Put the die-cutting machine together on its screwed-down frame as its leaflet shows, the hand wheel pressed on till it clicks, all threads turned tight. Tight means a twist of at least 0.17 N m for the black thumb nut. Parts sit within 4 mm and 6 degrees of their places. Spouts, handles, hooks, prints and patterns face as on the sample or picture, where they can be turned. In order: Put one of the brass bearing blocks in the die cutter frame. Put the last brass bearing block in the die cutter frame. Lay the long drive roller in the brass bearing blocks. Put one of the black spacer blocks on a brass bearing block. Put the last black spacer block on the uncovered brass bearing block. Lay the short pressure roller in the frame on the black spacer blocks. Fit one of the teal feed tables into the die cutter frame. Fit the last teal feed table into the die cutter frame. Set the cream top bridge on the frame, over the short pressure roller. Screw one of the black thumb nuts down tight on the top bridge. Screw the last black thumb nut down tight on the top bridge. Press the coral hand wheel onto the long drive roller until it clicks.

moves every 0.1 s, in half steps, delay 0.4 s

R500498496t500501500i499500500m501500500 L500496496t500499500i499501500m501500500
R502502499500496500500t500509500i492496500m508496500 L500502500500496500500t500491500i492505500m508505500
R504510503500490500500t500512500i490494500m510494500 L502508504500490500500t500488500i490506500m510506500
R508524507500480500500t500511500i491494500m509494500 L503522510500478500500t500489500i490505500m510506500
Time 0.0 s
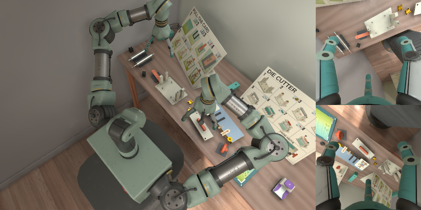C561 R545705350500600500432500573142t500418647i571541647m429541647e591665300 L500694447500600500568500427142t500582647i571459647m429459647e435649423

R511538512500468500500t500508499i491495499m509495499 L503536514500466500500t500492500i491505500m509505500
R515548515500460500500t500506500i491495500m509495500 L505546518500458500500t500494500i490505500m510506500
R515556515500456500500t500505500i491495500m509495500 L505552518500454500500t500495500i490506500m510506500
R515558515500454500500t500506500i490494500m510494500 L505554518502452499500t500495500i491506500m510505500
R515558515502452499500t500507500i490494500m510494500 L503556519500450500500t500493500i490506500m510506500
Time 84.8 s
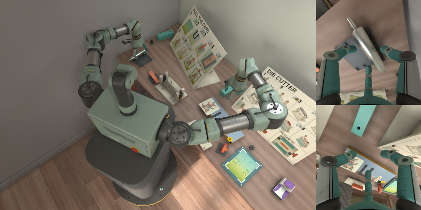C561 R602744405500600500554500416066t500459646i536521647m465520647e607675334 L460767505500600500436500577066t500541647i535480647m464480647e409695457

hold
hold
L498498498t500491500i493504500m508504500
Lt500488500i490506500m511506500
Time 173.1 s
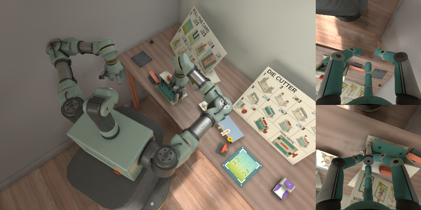C561 R525744411500600500453500588028t500478646i519511646m481511646e567701356 L438727418500600500400500505039t500527647i523487647m476486646e370682429

R502498498500354500500t500498500i501501500m499501500
R502498498500354500500
R499498496500354500500e500472500
R499498496498352500500
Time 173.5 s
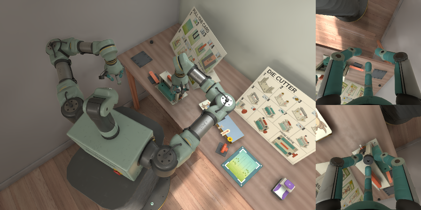C561 R525744411501600500402501519034t500475646i522512646m478512646e568692356 L438727418500600500400500505039t500527647i523487647m476486646e370682429

R499498496498352500500
R502496498500352500500i501500500
R502496498500354502500
R502496498500354502500
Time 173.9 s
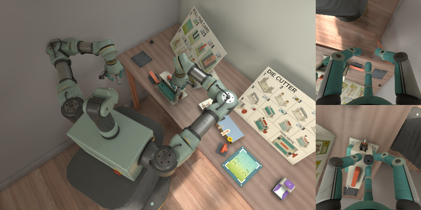C561 R525744411501600500414500449035t500474646i522513646m478513646e568688356 L438727418500600500400500505039t500527647i523487647m476486646e370682429

R501498496500354500500t500500501
R499498496500352500500
R499498496500352500500
R500498498500352500500
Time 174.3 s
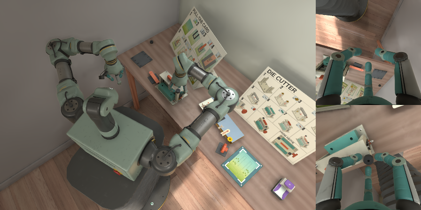C561 R525744411500600500481500402036t500474646i523513646m478513646e568682355 L438727418500600500400500505039t500527647i523487647m476486646e370682429

R502498498500354500500
R502498498500354500500e496486501
R502496498500352500500
R502496498500352500500
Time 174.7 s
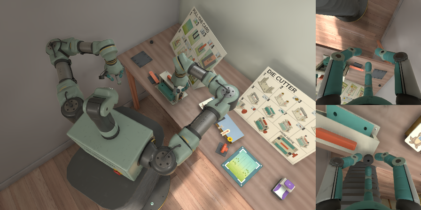C561 R525744411500600500568500427036t500474647i523513646m478513646e567676355 L438727418500600500400500505039t500527647i523487647m476486646e370682429

R501496496498352500500
R499498496498354500500
R500498498500354500500
R500498498500352502500
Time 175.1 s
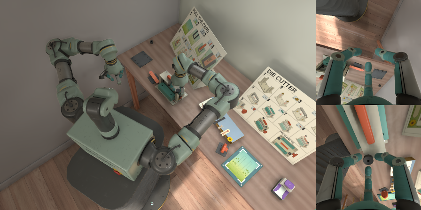C561 R525744411501600500600499491036t500474647i523513646m478513646e567674355 L438727418500600500400500505039t500527647i523487647m476486646e370682429

R502498498500352502500
R501496496500360500500
R501498496500400500500
hold
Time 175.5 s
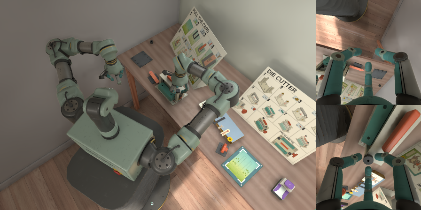C561 R525744411501600500574500568036t500474647i523513646m478513646e566670355 L438727418500600500400500505039t500527647i523487647m476486646e370682429

R500498498
R500498498500496500500
hold
hold
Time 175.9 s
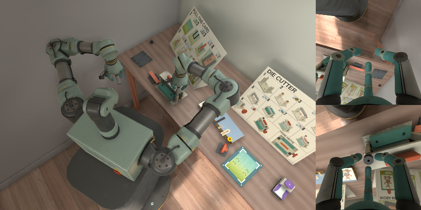C561 R525744411500600500511500599036t500474647i523513646m478513646e565667355 L438727418500600500400500505039t500527647i523487647m476486646e370682429

R501502496t500509500i493496500m507496500
R501506496t500512500i490495500m510494500
R501508496t500509500i490495500
R502508498t500500499i496498500m502499500
R502508498t500505497i496498497m505497497
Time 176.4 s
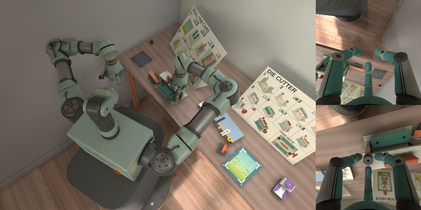C561 R525744411500600500507500600036t500474647i523513646m478513646e565667355 L438727418500600500400500505039t500527647i523487647m476486646e370682429

R502508498500508500500t500511495i490494494m512493493
R502506498500546500500t500516493i484491490m518490490
R502506498500590500500t500516493i483491491m518490490
R502504498500626500500
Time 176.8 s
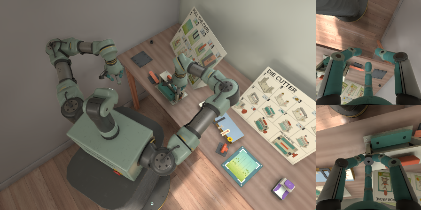C561 R525744411500600500507500600023t500481648i517510648m483510648e565668355 L438726418500600500400500505039t500527647i523487647m476486646e370682429

R502504498500642500500m517488490
R502504498500648500500e507532503
R502504498500650500500
R502504498500650500500
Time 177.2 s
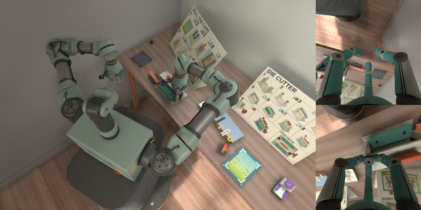C561 R525745411500600500527500596020t500482646i517508646m485510646e565668356 L438727418500600500400500505039t500527647i523487647m476486646e370682429

R502504498500650500500
R501504496500648500500i482493491m516488490
R503504495500648500500
R503504495500648498500
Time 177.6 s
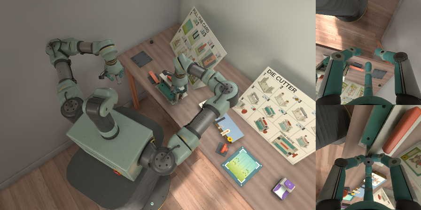C561 R525745411500600500588500547020t500483646i517508646m485510646e566672356 L438727418500600500400500505039t500527647i523487647m476486646e370682429

R503504495500650498500
R501504496500650498500
R501504496500650500500
R501504494500650500500
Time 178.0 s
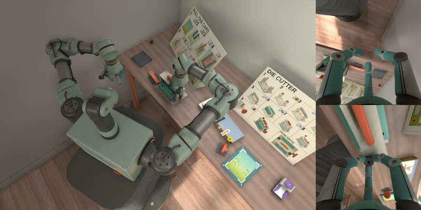C561 R525745411500600500594500467020t500483646i516508646m484510646e567676355 L438727418500600500400500505039t500527647i523487647m476486646e370682429

R501504494500650500500e502540502
R501504494500650500500
R501504494500648500500i482494491m516487490
R499504494500648500500
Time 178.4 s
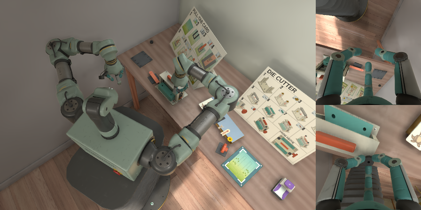C561 R525745411500600500538500408020t500483646i516508646m484510646e568679356 L438727418500600500400500505039t500527647i523487647m476486646e370682429

R499504494498648500500
R499504496498650500500
R499504496498650500500e493550505
R499504496500650500500
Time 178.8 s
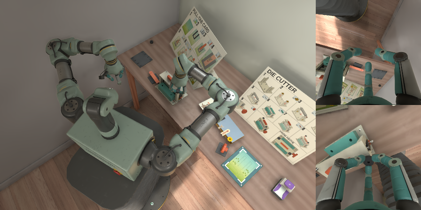C561 R525745411500600500457500410020t500483646i516509646m484509646e569685355 L438727418500600500400500505039t500527647i523487647m476486646e370682429

R499504496500648500500
R499506496500648500500
R500504498500648500500
R500504498500650500500
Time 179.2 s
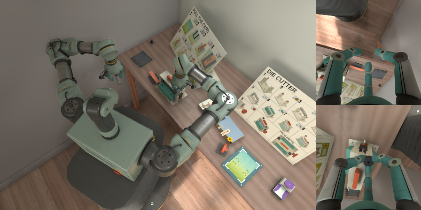C561 R525745411500600500404500472020t500483646i516509646m484509646e569690355 L438727418500600500400500505039t500527647i523487647m476486646e370682429

R500504498500642500500
R500504498500604500500
hold
hold
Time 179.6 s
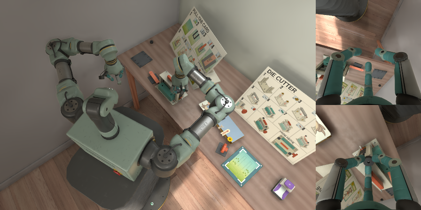C561 R525745411500600500415500552020t500483646i516509646m484509646e568697356 L438727418500600500400500505039t500527647i523487647m476486646e370682429

hold
hold
hold
Rt500507497i491496496m509493496
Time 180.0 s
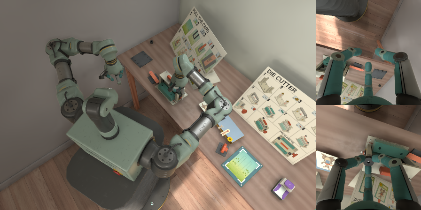C561 R525745411501600500463500593020t500483646i516509646m484509646e566702356 L438727418500600500400500505039t500527647i523487647m476486646e370682429

R502502498t500501500i499500500m501500500
R502496498t500498500i501501500m499501500
R502488498500494500500t500497500i502502500m498501500
R502488498500454500500t500497500i503502500m497501500
R502490498500410502500t500494500i505503500m495503500
R500494498500374502500
R499496496500358500500
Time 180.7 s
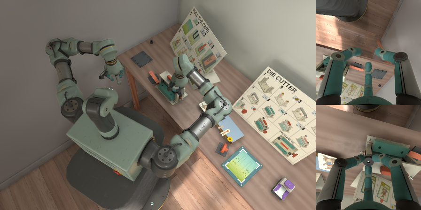C561 R525745411501600500465500594024t500481647i517510646m482510647e566702356 L438727418500600500400500505039t500527647i523487647m476486646e370682429

R500496498500354500500m499501500
R502496498500352500500
R502498498500354500500
R501498496500354500500e502470500
